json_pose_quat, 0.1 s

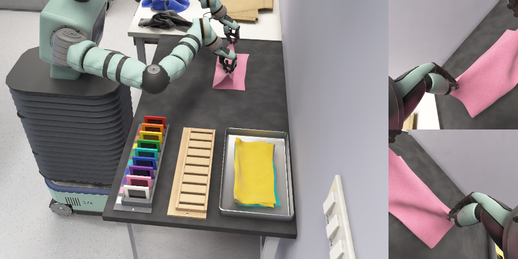R 628 -60 71, -1 0 -100, 100 -4 -1, 0, tips 14 41 102, 14 52 104, 6 37 53. L 635 136 75, -2 0 -100, -100 3 2, 0, tips 14 -44 102, 14 -56 105, 6 -38 53. Base. Camera 621 -1311 973, -7 71 -70, 100 9 0
{"right": {"position": [0.628, -0.060, 0.071], "rotation": [0.003, -0.720, -0.694, 0.005], "gripper": 0.000, "thumb": [0.014, 0.041, 0.102], "index": [0.014, 0.052, 0.104], "middle": [0.006, 0.037, 0.053]}, "left": {"position": [0.635, 0.136, 0.075], "rotation": [0.008, 0.696, -0.718, -0.008], "gripper": 0.000, "thumb": [0.014, -0.044, 0.102], "index": [0.014, -0.056, 0.105], "middle": [0.006, -0.038, 0.053]}, "base": [0.000, 0.000, 0.000]}

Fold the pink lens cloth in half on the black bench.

{"right": {"position": [0.640, -0.060, 0.064], "rotation": [0.001, -0.723, -0.691, 0.002], "thumb": [0.015, 0.051, 0.097], "index": [0.015, 0.041, 0.100]}, "left": {"position": [0.647, 0.135, 0.066], "rotation": [0.007, 0.693, -0.721, -0.002], "thumb": [0.014, -0.047, 0.100], "index": [0.014, -0.050, 0.103]}}
